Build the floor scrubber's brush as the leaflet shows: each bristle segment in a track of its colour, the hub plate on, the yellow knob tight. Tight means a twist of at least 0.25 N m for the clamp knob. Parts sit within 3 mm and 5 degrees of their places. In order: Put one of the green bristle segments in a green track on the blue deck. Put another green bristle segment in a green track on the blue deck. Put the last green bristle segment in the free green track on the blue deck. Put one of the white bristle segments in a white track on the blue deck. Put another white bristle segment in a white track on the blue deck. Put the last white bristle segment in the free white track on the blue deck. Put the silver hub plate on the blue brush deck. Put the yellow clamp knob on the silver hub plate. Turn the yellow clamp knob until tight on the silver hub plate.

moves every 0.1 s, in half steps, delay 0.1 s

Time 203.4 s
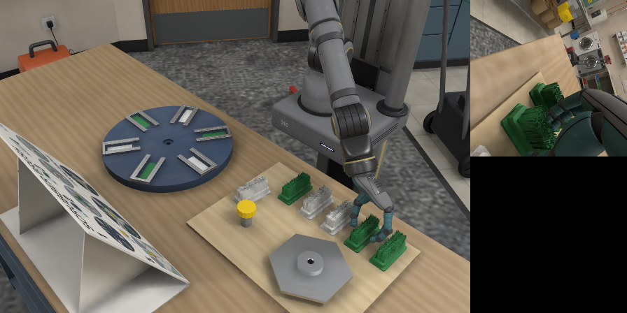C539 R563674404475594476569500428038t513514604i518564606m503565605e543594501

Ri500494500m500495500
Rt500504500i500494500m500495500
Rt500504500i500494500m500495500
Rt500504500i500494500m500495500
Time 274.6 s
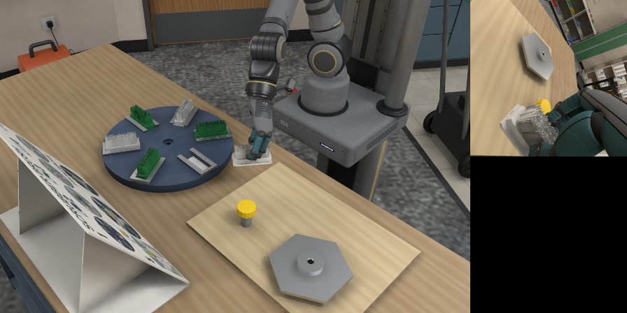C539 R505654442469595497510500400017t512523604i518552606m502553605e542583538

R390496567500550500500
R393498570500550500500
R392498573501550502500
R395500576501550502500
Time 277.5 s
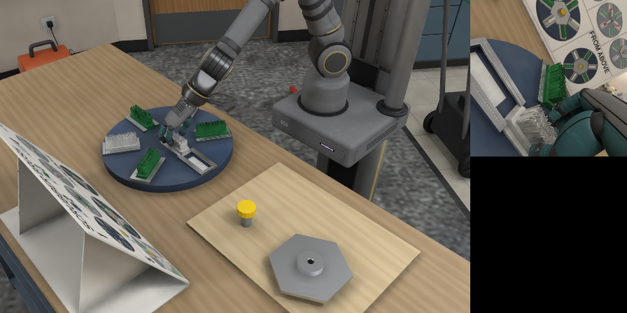C539 R461671474480596520426499432017t512523604i518552606m502553605e538585529

hold
hold
hold
R507500492
R517500482
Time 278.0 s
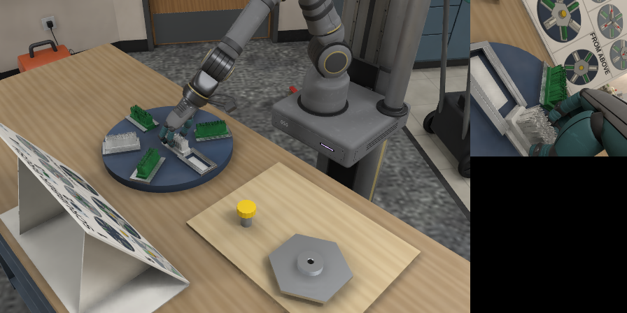C539 R462671474480596520426499432017t512523604i518552605m502553605e538585529

R531500467
R541500457e506500491
R547500450
R548500447
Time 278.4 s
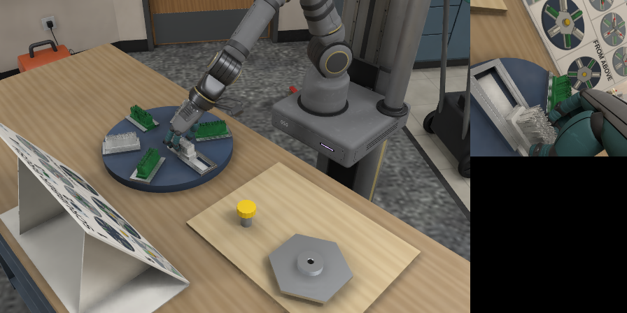C539 R467671468480596520426499432017t512523604i518552606m502553605e539585528

R544500452
R536500461
R524500472
R516500481
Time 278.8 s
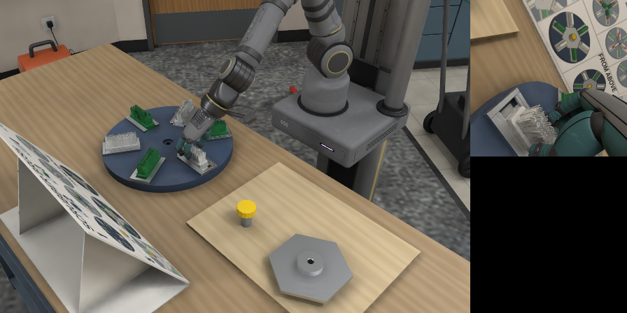C539 R473671462480596520426499432017t512523604i518552606m502553605e540585526

hold
R505500494
hold
hold
R502500499
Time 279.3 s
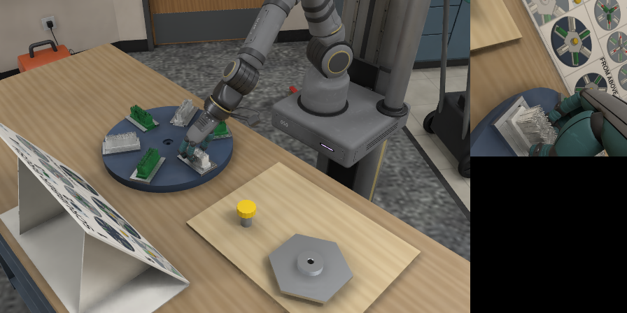C539 R475671460480596520426499432017t512523604i518552605m502553605e540585525

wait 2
R500500500t502521493i499486494m501493497
R500498500t500499500i500499500m500499500
Ri500501500m500501500
R498492501t500499500i500502500m500502500
R498478501t500499500i500502500m500502500
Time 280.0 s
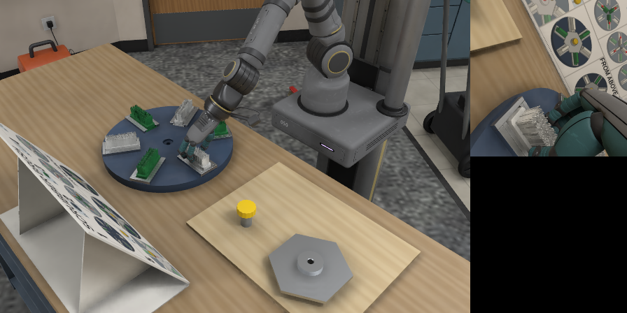C539 R475671460480596520426499432021t512521604i518554606m502554605e540585525

R502458499500496500500t500498500i500502500m500503500
R512436483494486499500t501493500i500508500m500508500
R528424464490472497500t501490500i500513500m501513500
R550430433488462497500t501486500i500516500m501516500
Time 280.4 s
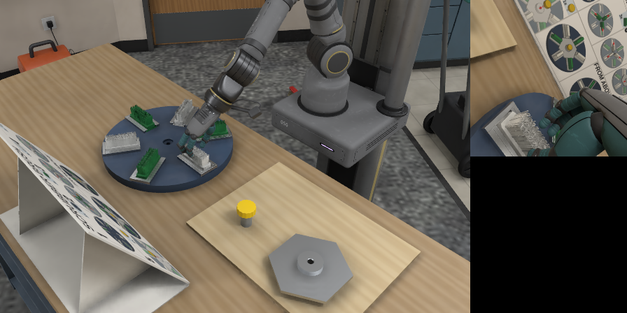C539 R476663458479596517431498428035t512515605i518562606m502563605e544583527

R567448410485456496500t500486500i500515500m501515500
R580466393485454496500m500509500
R586476388484454495500t500495500m500504500
R588482384485454494500
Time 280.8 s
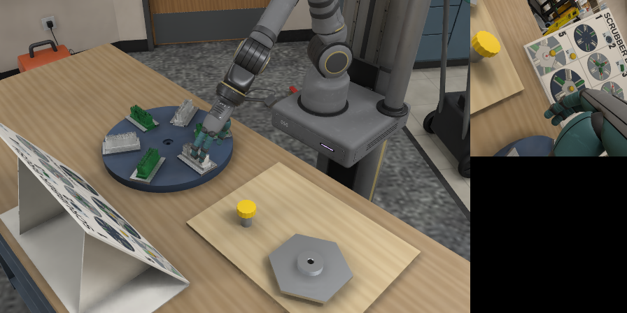C539 R488656442478598504450493414063t512502605i518577606m503577605e545583527

R591486385484454492500
R590490383486454491500e445524476
R590494383486454491500e437532469
R588498384486454491500
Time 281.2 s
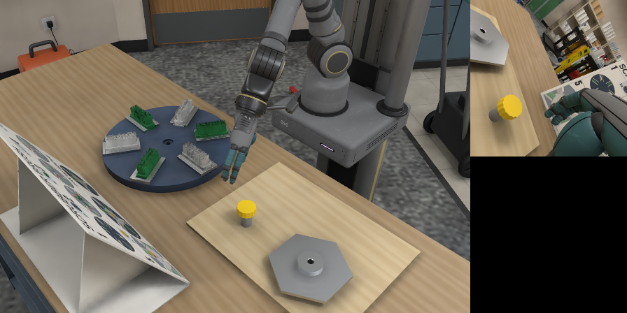C539 R501654426482598494469488406064t512501605i518577606m503577605e541585525

R590500386487452490500
R590504386486452488500
R590506386488454487500
R590512386488454487500
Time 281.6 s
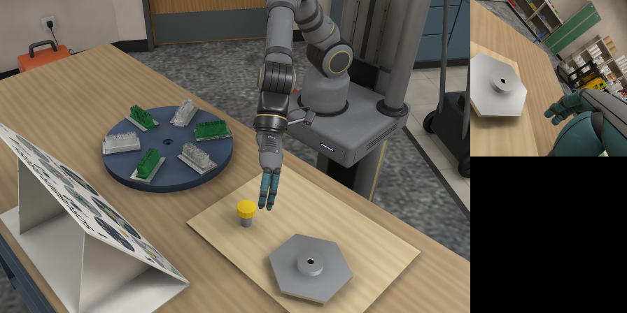C539 R515654407491598484493483402064t512501605i518577606m503577605e530592518

R589514389489456488500
R577516403492460489500
R563516421493468490500
R540512450495478494500
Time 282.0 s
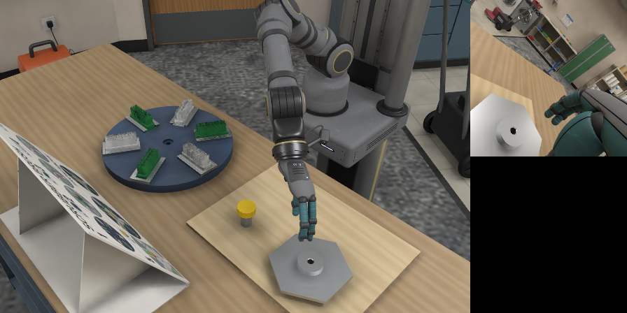C539 R531657389503597478517478404064t512501605i518577606m503577605e522608502

R521506474
hold
hold
hold
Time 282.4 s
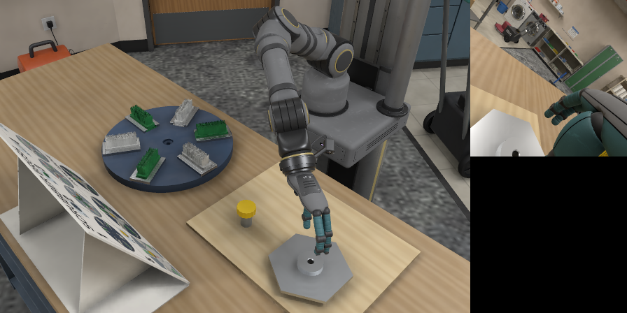C539 R534657385505597477522476405064t512501605i518577606m503577605e522612499

R498500501
R497502500
R498512497507500500500
R498526491514500502500
R498540487521500504500
R496548485525500506500
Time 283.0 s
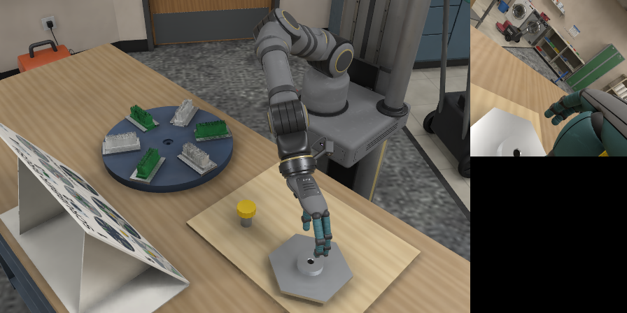C539 R533659385505598480522479405064t512501605i518577606m503577605e522613497

R496552485528500507500
R497552490528498507500
R500550493522498506500
R499544498
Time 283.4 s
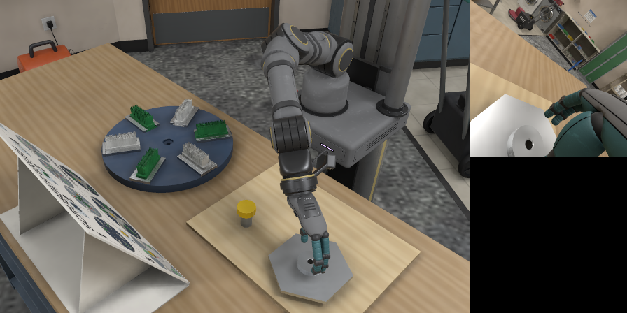C539 R533667383502600494523493403064t512501605i518577606m503577605e527619489

R500530500507500502500
hold
hold
hold
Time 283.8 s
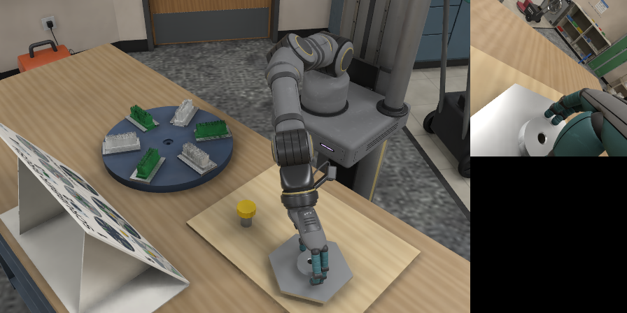C539 R533673382500600500523499403064t512501605i518577606m503577605e529622486

Rt500502500i500500499m500497500
Rt500504500i500498499m500495500
Ri500497500
Rt500504500i500494500m500495500
Rt500504500i500494500m500501500
Rt500504500
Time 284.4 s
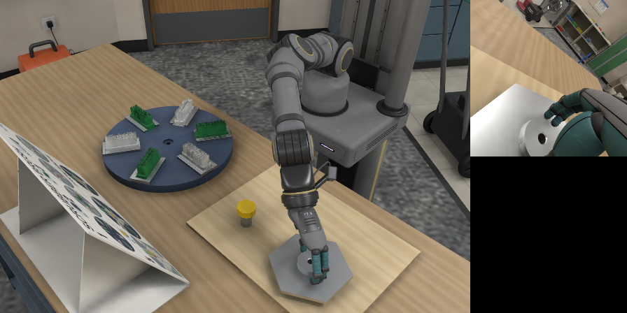C539 R533673382500600499523499403057t512504605i518574605m503574605e529622486

Rt500504500i500495500
Rt500504500i500495500
Rt500505500i500495500
Ri500495500
